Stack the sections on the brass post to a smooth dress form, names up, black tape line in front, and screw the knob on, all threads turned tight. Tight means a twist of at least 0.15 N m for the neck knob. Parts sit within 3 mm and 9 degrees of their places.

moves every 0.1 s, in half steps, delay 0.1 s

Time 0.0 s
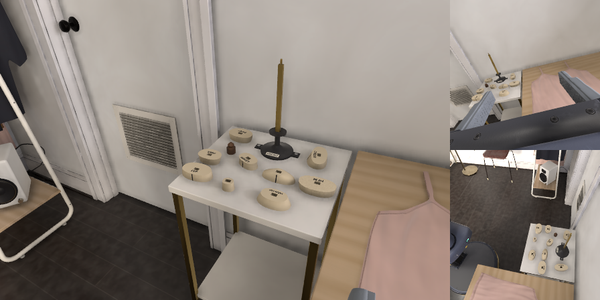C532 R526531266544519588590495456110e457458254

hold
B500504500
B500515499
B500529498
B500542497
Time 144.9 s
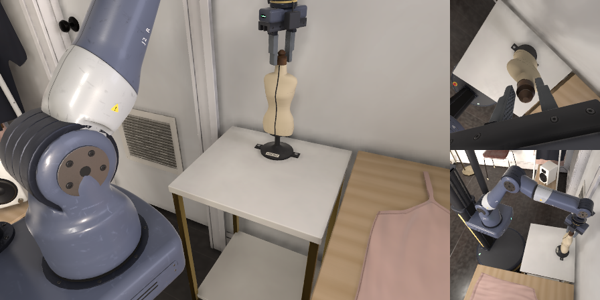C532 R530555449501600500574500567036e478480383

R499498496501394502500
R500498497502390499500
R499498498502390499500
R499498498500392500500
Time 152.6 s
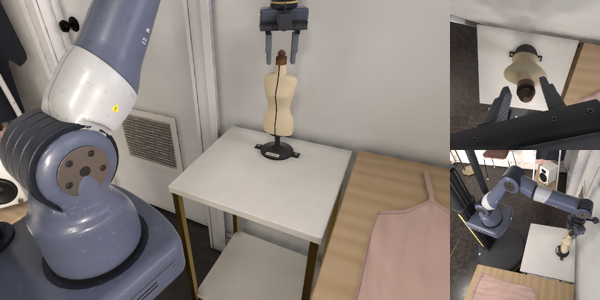C532 R530555448500600500600500495050e478480383

R494450492
R486436483
R474438465
R457460445
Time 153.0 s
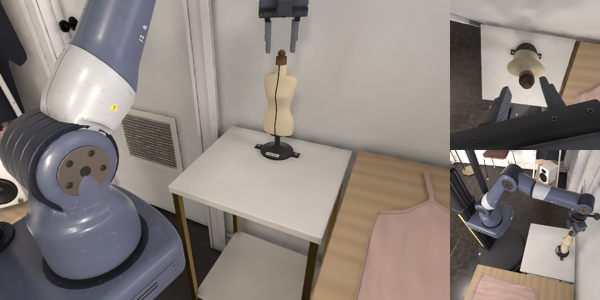C532 R528544446500600500600500495050e474475378

R446482431
R444492429
R452496439
R463498452
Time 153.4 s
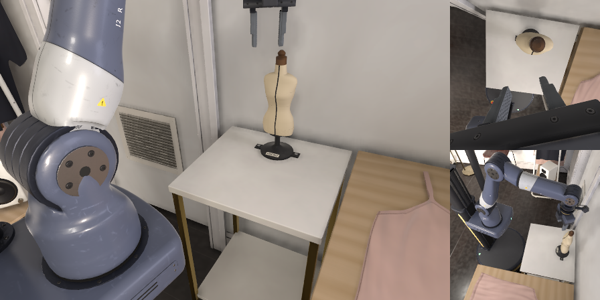C532 R518540434500600501600500495050e466467368

R476500468
hold
R497500497
hold
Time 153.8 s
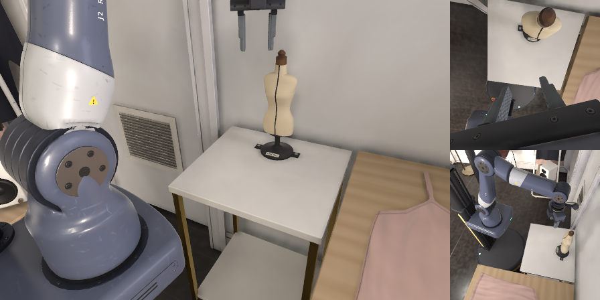C532 R513540427500600500600500495050e461463362

hold
hold
hold
hold
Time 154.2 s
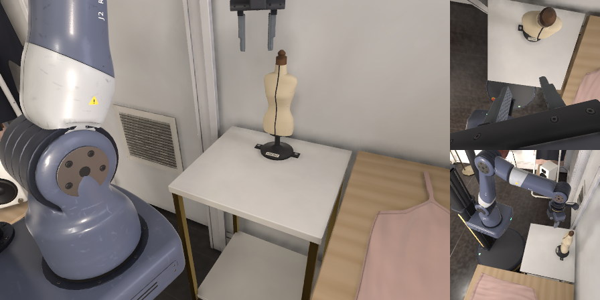C532 R513540427500600500600500495050e461463362

hold
hold
hold
